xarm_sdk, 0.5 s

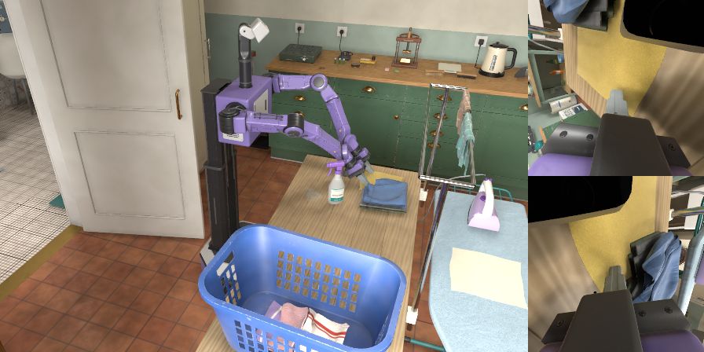R 686 25 816, 68 0 -74, 74 0 68, 0. L 688 159 816, 68 0 -74, -74 0 -68, 0. Base. Camera 846 -1914 2032, -29 80 -53, 94 34 -1
right.set_servo_cartesian([685.5, 25.2, 816.4, 137.4, 0.2, 90.1])
right.set_gripper_position(0)
left.set_servo_cartesian([687.7, 158.5, 816.4, -137.5, 0.1, -90.0])
left.set_gripper_position(0)
base.move(0.0, 0.0, 0.0)

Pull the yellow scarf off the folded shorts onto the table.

right.set_servo_cartesian([669.8, 26.3, 813.3, 138.1, 0.2, 90.2])
left.set_servo_cartesian([672.6, 158.8, 813.3, -138.1, 0.0, -89.9])
